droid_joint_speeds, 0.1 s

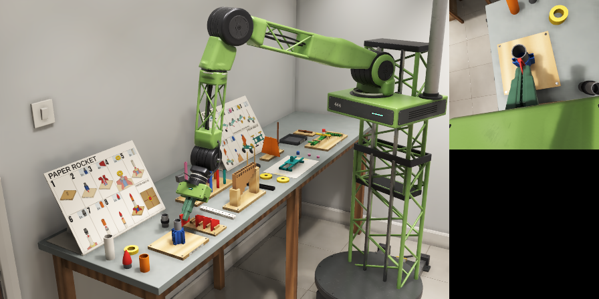R joints 6 68 104 145 34 7, 968 -18 77, 60 26 -76, 40 -92 0, 1. Torso joints 878. Base. Camera 1743 1394 874, -53 -78 -32, -82 57 -3

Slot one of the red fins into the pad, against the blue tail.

[0.00, 0.04, -0.04, 0.00, 0.00, 0.00, 1.00, 0.000, 0.000, 0.000, 0.00]
